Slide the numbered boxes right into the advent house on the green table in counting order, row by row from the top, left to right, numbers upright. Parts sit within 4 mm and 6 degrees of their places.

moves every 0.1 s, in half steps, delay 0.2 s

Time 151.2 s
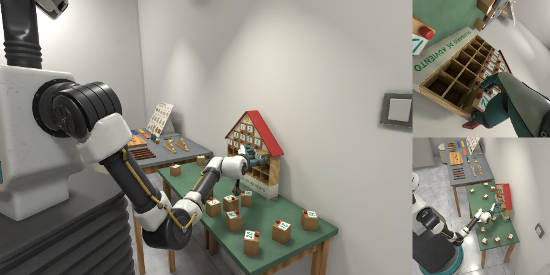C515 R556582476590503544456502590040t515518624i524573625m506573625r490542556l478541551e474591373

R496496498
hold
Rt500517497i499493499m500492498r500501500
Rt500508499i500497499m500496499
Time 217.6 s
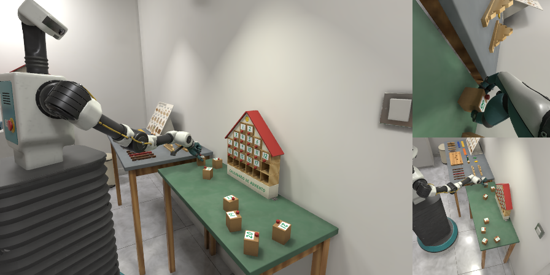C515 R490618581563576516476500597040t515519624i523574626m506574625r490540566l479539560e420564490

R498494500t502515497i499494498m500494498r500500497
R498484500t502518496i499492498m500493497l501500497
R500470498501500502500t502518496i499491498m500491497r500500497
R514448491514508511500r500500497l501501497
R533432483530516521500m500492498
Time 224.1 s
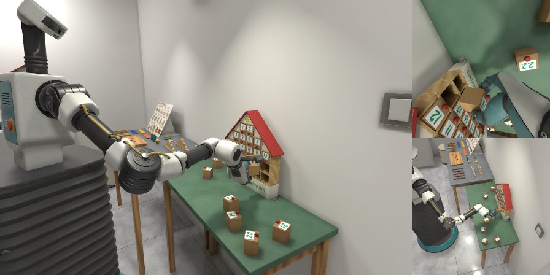C515 R544595473547513587495599488036t515521624i523573625m507573625r490542556l478541551e454558391

hold
hold
hold
hold
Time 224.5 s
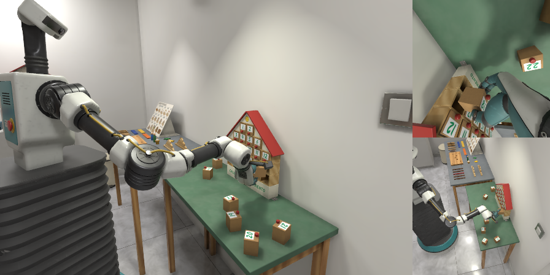C515 R549595471550511586487599495036t515521624i523573625m507573625r490542556l478541551e456557393

R501492504
R504488507
R507486512
R509486512
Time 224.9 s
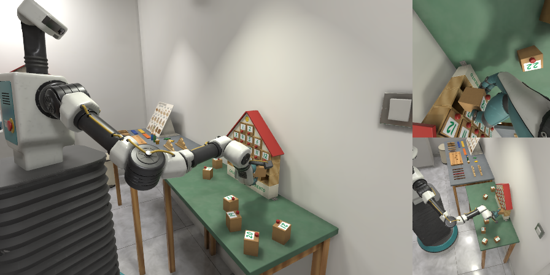C515 R550595472550511586488599495036t515521624i523573625m507573625r490542556l478541551e456557394

R509490512
R510492510501498496500
R513498505504490491500
R518504500507484485500
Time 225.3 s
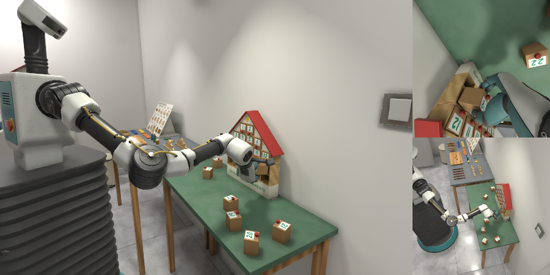C515 R552593474550511586488599495036t515521624i523573625m507573625r490542556l478541551e457559398

R523506499510482484500
R521506499508484483500
R510502500505488489500
hold
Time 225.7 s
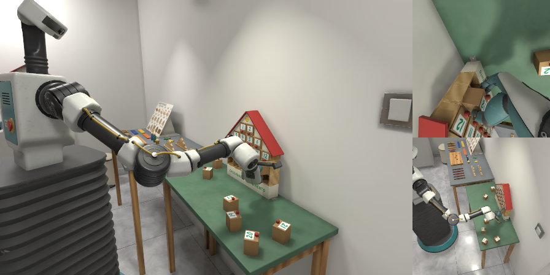C515 R556595475540501591498600499036t515521624i523573625m507573625r490542556l478541551e459560404

hold
hold
hold
hold
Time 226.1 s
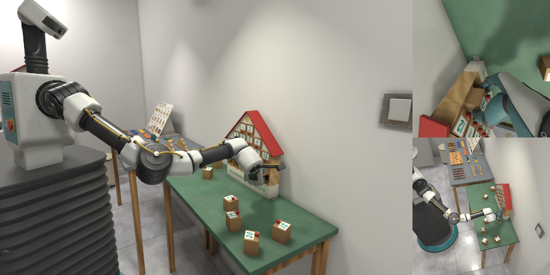C515 R557595475538500593500600500036t515521624i523573625m507573625r490542556l478541551e460560406

R497494497
hold
hold
Rt503517496m499492498r500501499
hold
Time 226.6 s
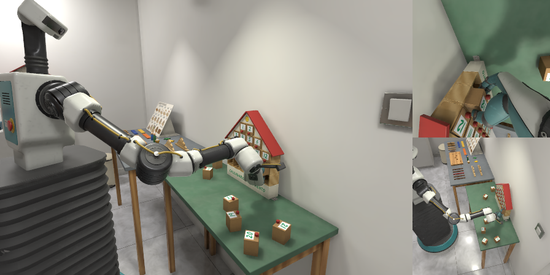C515 R557595474538500593500600500036t515521624i523573625m507573625r490542556l478541551e460560405

hold
R498496500t501508498i500496499m500496499
R498498500t499500500i500499500m501500500r500499500
R498500500t500498500i500502500m501502500
R498500500t500496500i500504500m500504500
R496500499i500504500m500504500
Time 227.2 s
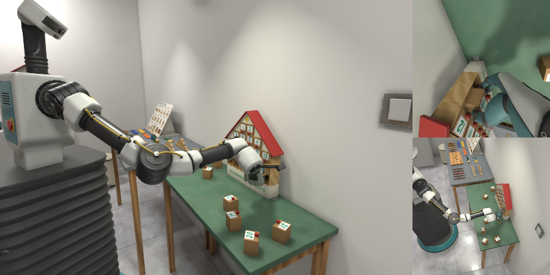C515 R557595474538500593500600500039t514519624i523574625m507574625r490542556l478541551e460560406

R492500498
R483500492500500502500t501498500
R472498487497500505500r500499502l500499501
R459496480493500511500i500501500r500499506l500499503
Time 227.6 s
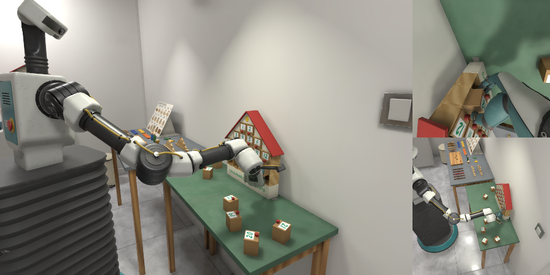C515 R557596474538500592500600500046t515517624i523577625m507578625r490542556l478541551e459560406

R454496477492500517500m500501500r500499505l500499503
R463508483491500521500l501499506
R481520492492500519500r500500502l501499504
R509522506493500511500r500500502l500500503
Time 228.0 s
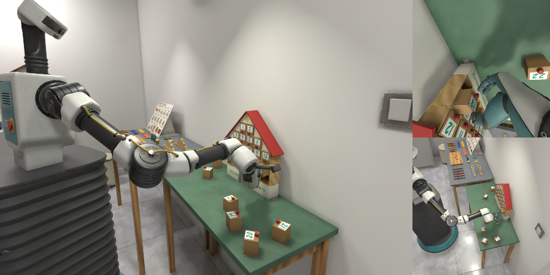C515 R550597470538507592492600496047t515516624i523578625m507578625r490541561l478540554e458557397

R533514518r500500502l500500502
R541504526r500500502
R539498525r500500502
R528496519r500500502
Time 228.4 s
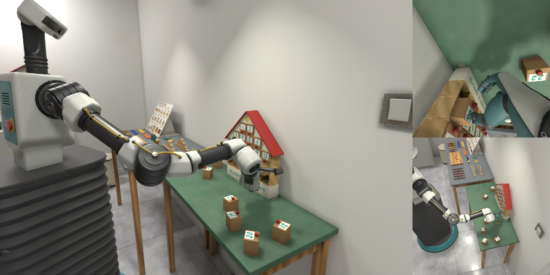C515 R553601472537513592485599492048t515516624i523578625m507579625r490541563l478540558e459560403

R516496510500500500500
R505494503
Rt502499501
hold
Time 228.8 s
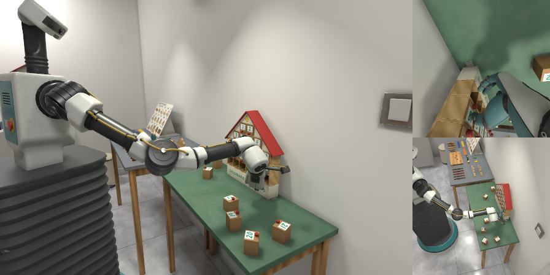C515 R558601475537513592485599492047t513516624i523578625m507579625r490541565l479539559e463558417

Rt503498501
Rt504498501
R494494499
R487494495t505498500
R474494488
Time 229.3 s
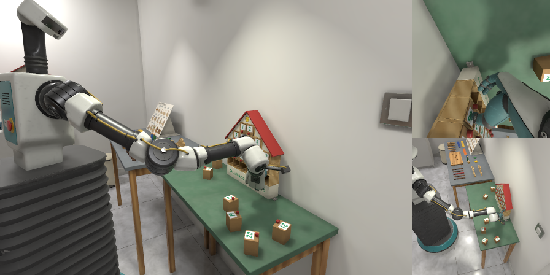C515 R558601475537513592485599492047t513516624i523578625m507579625r490541565l479540559e463558417

R463492481t503498500
R459476472490498500500t499498500i500502500m500502500
R461454462472492496500t498499500
R465446455457488492500i500502500
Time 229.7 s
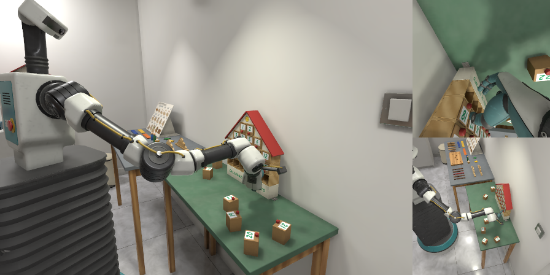C515 R554601473537513592485599492049t518514624i523578625m507579625r490541565l479540559e461560410

R467458449445488489500
R465476447442490487500t499500500
R463488446440492484500
R461496446438494484500
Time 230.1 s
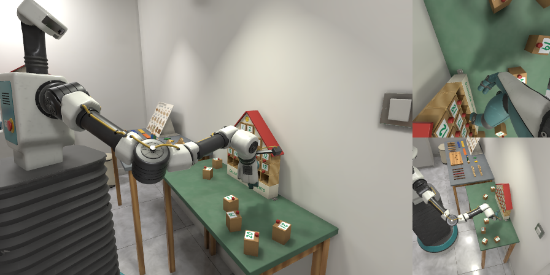C515 R547594463533538587492592463052t516513624i523580625m507580625r490541565l479540559e459554397

R459502447440494484500
R457506445440494482500
R456508443440494482500
R452510440441494480500
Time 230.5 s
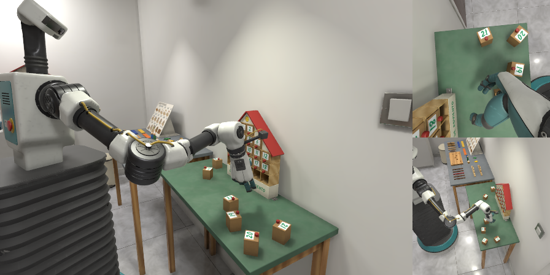C515 R540595452535566567503570429052t515513624i523580625m507581625r490541565l479540559e458552391

R448512439441494480500
R443518436441494480500
R440526431441494478500
R442534433447494482500
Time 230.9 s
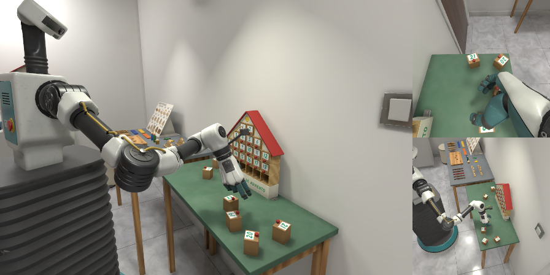C515 R532598439542582539514536408052t515513624i523580625m507581625r490541565l479540559e453555386

R451542444460494487500
R466536461473496492500
R484520480
R495504495497500497500
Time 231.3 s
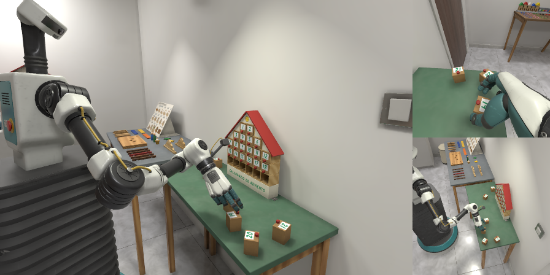C515 R521606425551585512521502402052t515513624i523580625m507581625r490541565l479540559e441566383

hold
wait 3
R500498502
hold
R499498504
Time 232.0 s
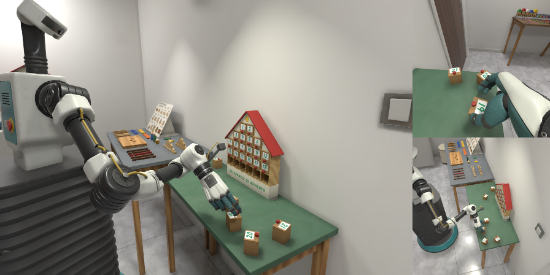C515 R521607425552585511521500402052t515513624i523580625m507581625r490541565l479540559e440567382

hold
hold
hold
R498518500500498500500
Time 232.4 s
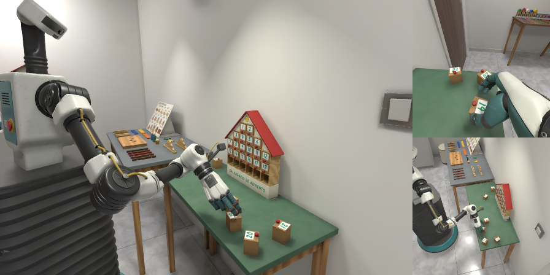C515 R521608425552585511521500402052t515513624i523580625m507581625r490541565l479540559e439568383

R497538497
R497550497500498500500
R498544500t500505500i500495500m500495500
R498532501
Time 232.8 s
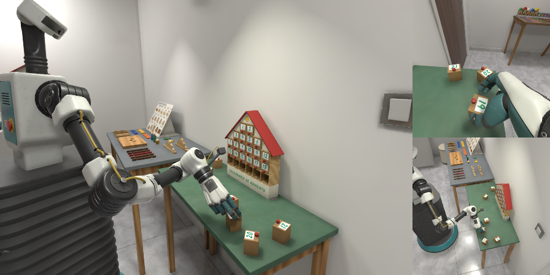C515 R521614425552585512522500402052t515513624i523580625m507581625r490541565l479540559e436572385

R498518501t500505500
Rt500504500i500496500m500495500
R500502500t500503500i500499500m500499500
Rt500509498i500496499m500496499r500500498l500500499
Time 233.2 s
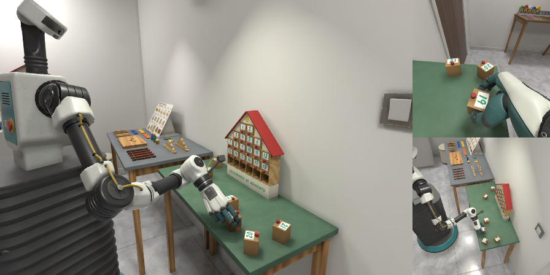C515 R521619425552585512522500402044t515517625i524576625m507576625r490541565l479540559e433576387

R500496502t501516497i499493499m499494498r500500497l501500497
R498484501t501517496m499493498
R499468504498498500500t501517497i499491499m499492498r500500497
R506442520490484498500m500491498r500500497l500500498
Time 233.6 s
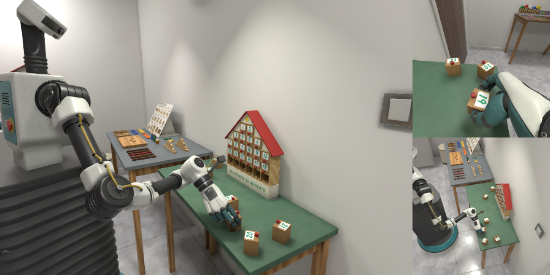C515 R521619425552585512522500402041t515519624i523575625m506575625r490541563l479540557e433576388

R511422540481468496500l500500498
R512414554473454494500r500500497l500500498
R509416560468448495500t501517497m500492498l500501498
R505428561466446494500r500501497l500501498
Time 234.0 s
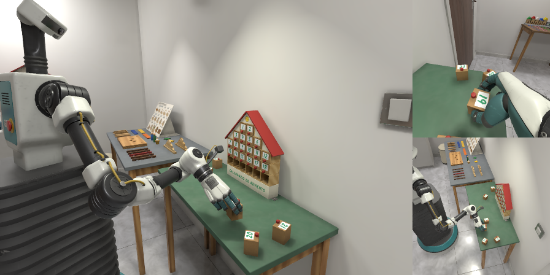C515 R523606431551585512539489408040t515519624i523574625m506574625r491540560l479540554e437573387

R501442560467446492500
R499458559469446493500l500501498
R497466559467446492500r499501499
R497474559467446492500
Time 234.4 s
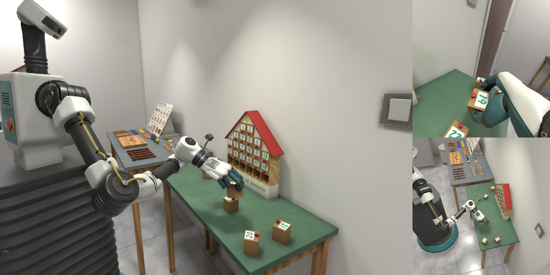C515 R524595441551586511564471429040t515519624i523574625m506574625r491541557l479541552e437574388

R495480558467446490500
R495484558467446490500r500501499
R493488558468446488500
R493492556468446487500
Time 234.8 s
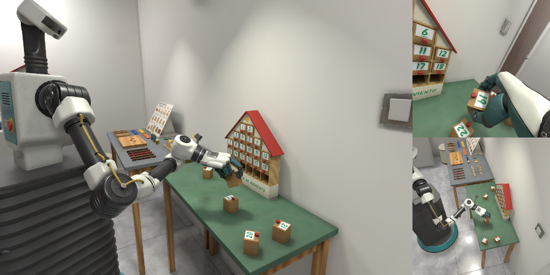C515 R523591452551585511582455464040t515519624i523574625m506574625r490542557l478541551e435575389

R493494556468446487500
R496498554467446484500
R496498554467446484500
R496500554469448483500
